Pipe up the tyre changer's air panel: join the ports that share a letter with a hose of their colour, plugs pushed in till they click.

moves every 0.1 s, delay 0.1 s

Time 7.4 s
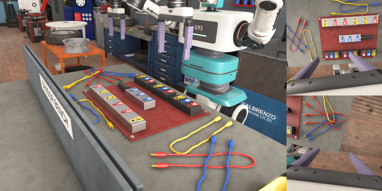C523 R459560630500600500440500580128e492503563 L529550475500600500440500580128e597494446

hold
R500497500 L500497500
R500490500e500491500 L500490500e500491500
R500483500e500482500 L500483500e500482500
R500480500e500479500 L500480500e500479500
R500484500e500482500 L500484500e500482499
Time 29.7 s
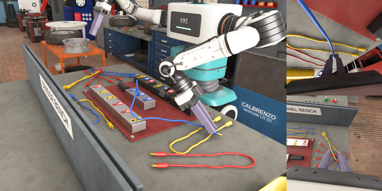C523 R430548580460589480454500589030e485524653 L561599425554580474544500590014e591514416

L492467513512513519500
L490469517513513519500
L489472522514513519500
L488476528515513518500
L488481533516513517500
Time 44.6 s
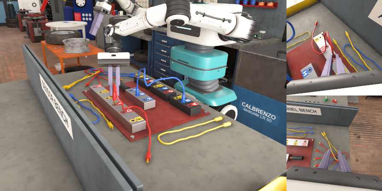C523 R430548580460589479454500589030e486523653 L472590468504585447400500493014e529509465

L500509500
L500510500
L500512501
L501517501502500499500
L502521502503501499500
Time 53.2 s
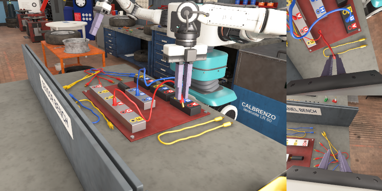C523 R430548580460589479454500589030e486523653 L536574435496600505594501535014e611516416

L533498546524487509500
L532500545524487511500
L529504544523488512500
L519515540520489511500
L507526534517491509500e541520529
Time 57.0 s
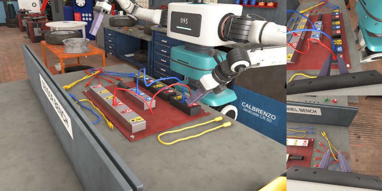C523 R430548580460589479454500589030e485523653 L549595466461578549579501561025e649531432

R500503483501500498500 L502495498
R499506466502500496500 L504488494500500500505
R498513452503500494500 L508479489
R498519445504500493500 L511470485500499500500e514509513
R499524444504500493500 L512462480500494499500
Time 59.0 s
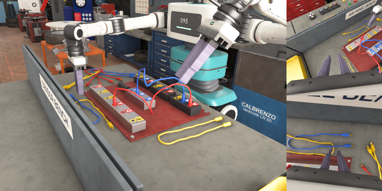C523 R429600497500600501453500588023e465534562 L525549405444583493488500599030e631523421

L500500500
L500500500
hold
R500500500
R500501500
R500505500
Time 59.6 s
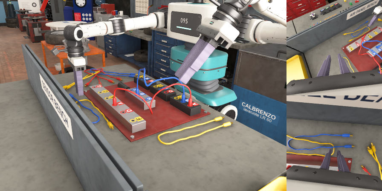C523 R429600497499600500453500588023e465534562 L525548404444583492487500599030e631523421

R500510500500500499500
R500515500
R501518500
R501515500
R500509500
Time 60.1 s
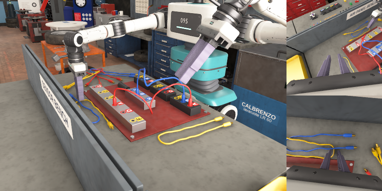C523 R429607497500600500453500588023e466538562 L525548404444583492487500599030e631523421

R500506500
hold
R501505500500500500477
hold
hold
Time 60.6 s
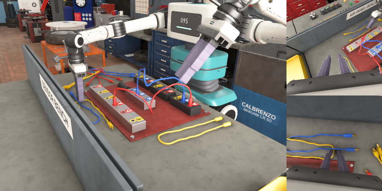C523 R429608497499600499453500589023e466538563 L526548404444583492487500599030e631523421

R501505500501500499500
hold
hold
hold
hold
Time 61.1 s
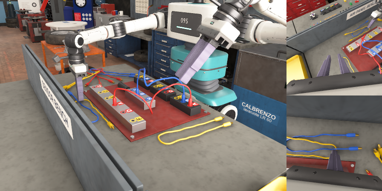C523 R429608496500600499453501588000e466538562 L526548404444583492487500599030e631523421

hold
hold
hold
R498505503501501500523
hold
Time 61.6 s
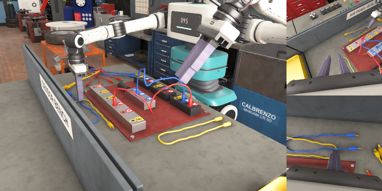C523 R429608496500600499453501588000e466538562 L526548404444583492487500599030e631523421

hold
hold
hold
hold
hold
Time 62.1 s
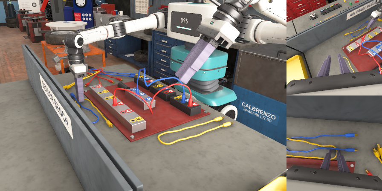C523 R429608496500600499454501589022e466538562 L526548404444583492487500599030e631523421

R500496502e498493501
R500482502
R500476500
R501483500
R500493500
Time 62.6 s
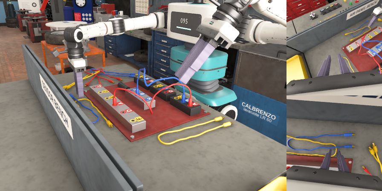C523 R429601497500600500454500589023e465534563 L526548404444583492487500599030e631523421

hold
hold
R500501501500500500503
R500504504
R500509507
R500515506
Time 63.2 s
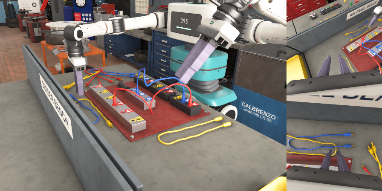C523 R429601498500600500454500589026e464535565 L525548404444583492487500599030e631523421

R501518504
R501516502
R500511501
R499505500
R500502500
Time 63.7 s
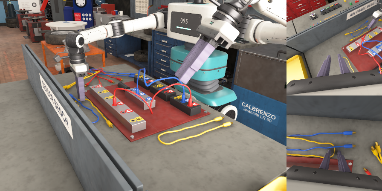C523 R429608499500600500454500589026e464538566 L525548404444583492487500599030e631523421

hold
R500500500500500500474
hold
hold
hold
hold
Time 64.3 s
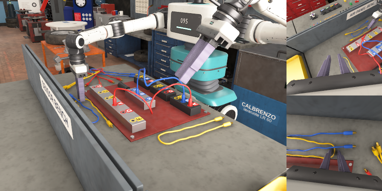C523 R429609499500600500454500589013e464538566 L525548404444583492487500599030e631523421

hold
hold
hold
R500491500
R500480500
R500463500
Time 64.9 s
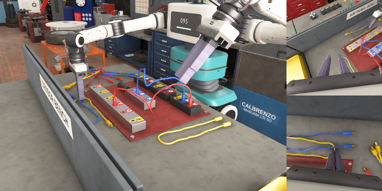C523 R429605499500600500454500589005e464537566 L525548404444583492487500599030e631523421

R500448499500501501500
R501440498499504504500e496470504
R501438497498508508500e497467508
R501437497496511511500
R501437496496512513500
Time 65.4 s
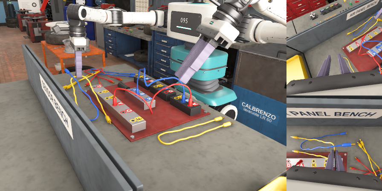C523 R429573498488599497464499593005e462521570 L525548404444583492487500599030e631523421

R501437496496514515500
R501438496497515515500
R501439497498517516500e512465491
R501441498499519516500e517462486
R501442499500521517500e523460482
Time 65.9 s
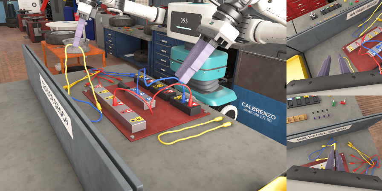C523 R430539497459591500494498600005e467503567 L525549404444583492487500599030e631523421

R500445502501522517500e530456480
R496453510501522515500e530461484
R491462519501521512500e525470489
R484474530501520509500e515480498
R479485540501520506500e506486507
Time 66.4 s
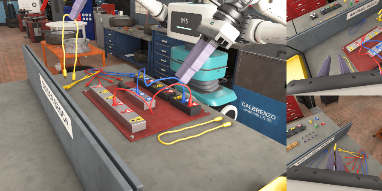C523 R426516504442578522535499594005e481485560 L526548404444583492487500599030e631523421

R474495549501519503500e497491516
R471501555500518501500e492494522
R470504558500518500500e489500523
R471504557500519500500e488505518
R472505556501519500500e489508515
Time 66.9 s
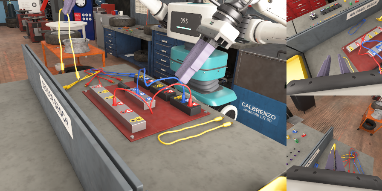C523 R411516534452577542566500575005e476483570 L525548404444583492487500599030e631523421

R472507555501518500500e489509513
R473514553501516500500e487512513
R476523549500515500500e486515516
R484533543499513500500e485515524
R495538537497511499500e486512534
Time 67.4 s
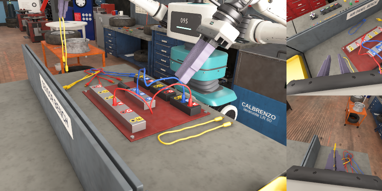C523 R398524560466577554584500554005e471488576 L525549404444583492487500599030e631523421

R512541530494506497500e489508549
R527542524491503495500e494507560
R537543521490501494500e498510562
R541544520489500493500e501515560
R542545519488500493500e505520558
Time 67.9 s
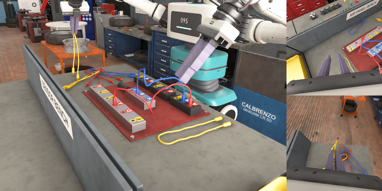C523 R412550576476587544588501547005e467496610 L525548404444583493487500599030e631523421

R542546519487501492500e509524555
R541546519488500492500
R540547519488500492500
R539548518488500493500
R538548518487500493500
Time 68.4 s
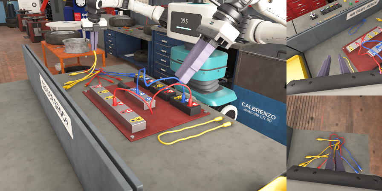C523 R432573585487596525589500546005e472508634 L525548404444583493487500599030e631523421

R537547518487500492500
R536547518488500492500
R534543516490500494500
R530538514492500496500
R525531512495500497500
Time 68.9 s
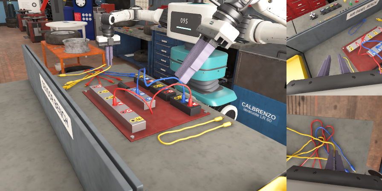C523 R453600595499600502589500546005e492529658 L525548404444583492487500599030e631523421

R519525510
R513517506
R508511504
R504505502
hold
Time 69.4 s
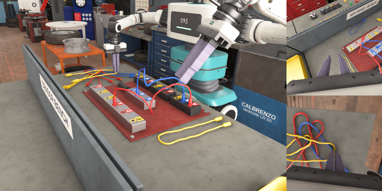C523 R459608598500600500589500546005e498532662 L526548404444583492487500599030e631523421

hold
R501502501500500499520
hold
hold
hold
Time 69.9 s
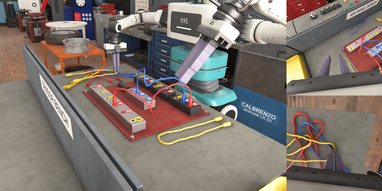C523 R459608598500600499589500546013e498532662 L525548404444583492487500599030e631523421

hold
hold
R499500500
R499495500
R499487500500500500505
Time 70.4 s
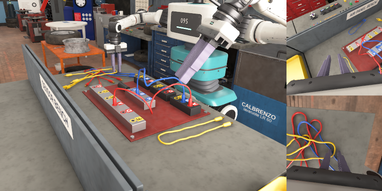C523 R459607599501600500589500546025e498532662 L525548404444583492487500599030e631523421

R499477499500497500500
R497472499499493499500
R494477498497486498500
R490485497496478497500
R488490496496473496500
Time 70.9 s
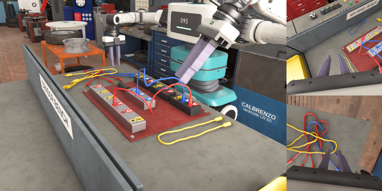C523 R457596598503600496577500564030e498531662 L525548404444583492487500599030e631523421

R488493495496471495500
R488494496496470494500
R488495497497470494500
R488496497497470494500
R488496497498470494500e478486481
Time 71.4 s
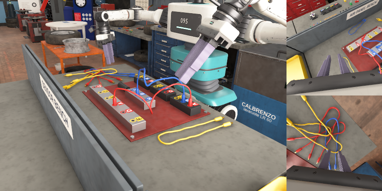C523 R450592596518598495531499595030e488526656 L525548404444583492487500599030e631523421

R487496498499471493500e477482478
R487496499500471493500e477484477
R486496499500470494500
R486497499501470494500
R486498499502470494500
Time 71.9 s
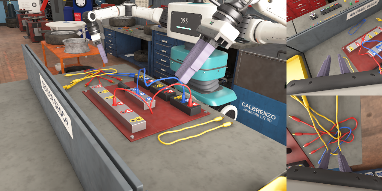C523 R444590595529595506481499598030e478519645 L525548404444583492487500599030e631523421

R486498500503470494500
R485498500503470494500
R484498500504470495500e485492471
R484499500505470496500e487492472
R483499500505471496500e489495474
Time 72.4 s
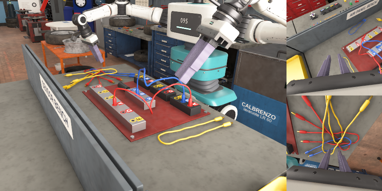C523 R435589595529590532427499568030e466515627 L525548404444583492487500599030e631523421

R482499501505471496500e491496477
R482500500506470497500
R482500499506470498500
R481500499507470498500
R480500499507470499500
